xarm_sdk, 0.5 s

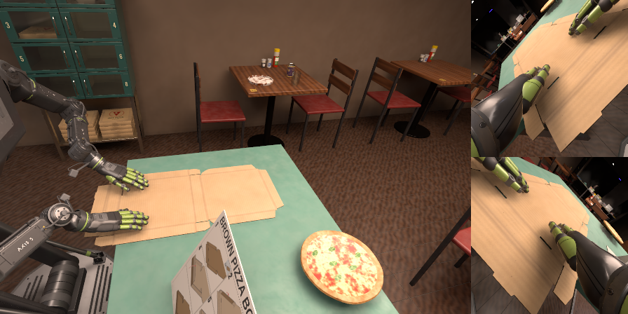R 362 -131 -26, 13 5 -99, 93 33 14, 31, tips 56 104 75, 27 144 96, 4 155 100, -18 145 97, -40 122 85. L 356 89 -26, 14 -3 -99, -95 29 -14, 30, tips 55 -104 75, 27 -143 97, 4 -155 100, -17 -144 98, -40 -122 85. Base. Camera 598 -790 742, 21 79 -58, 97 -22 4
right.set_servo_cartesian([361.6, -131.4, -25.7, 172.1, -0.3, 109.3])
right.set_gripper_position(271)
right.move_thumb(55.7, 103.6, 74.9)
right.move_index(27.1, 143.5, 96.5)
right.move_middle(4.4, 154.7, 100.2)
right.move_ring(-17.6, 144.8, 97.4)
right.move_little(-39.9, 122.4, 85.1)
left.set_servo_cartesian([355.6, 88.7, -26.0, -171.9, 0.5, -107.2])
left.set_gripper_position(267)
left.move_thumb(55.3, -103.6, 74.5)
left.move_index(26.5, -143.2, 97.0)
left.move_middle(4.4, -154.5, 100.4)
left.move_ring(-17.1, -144.3, 98.3)
left.move_little(-39.8, -122.4, 85.0)
base.move(0.0, 0.0, 0.0)

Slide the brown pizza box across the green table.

right.set_servo_cartesian([306.8, -110.0, -32.6, 174.5, -0.5, 109.0])
right.set_gripper_position(141)
right.move_thumb(55.7, 103.6, 74.8)
right.move_index(27.2, 143.3, 96.7)
right.move_middle(6.4, 139.8, 115.1)
right.move_ring(-17.0, 143.5, 99.3)
left.set_servo_cartesian([302.1, 113.2, -33.0, -174.6, 0.0, -107.1])
left.set_gripper_position(133)
left.move_index(26.4, -143.5, 96.2)
left.move_middle(4.3, -139.7, 114.4)
left.move_ring(-17.3, -142.4, 99.3)
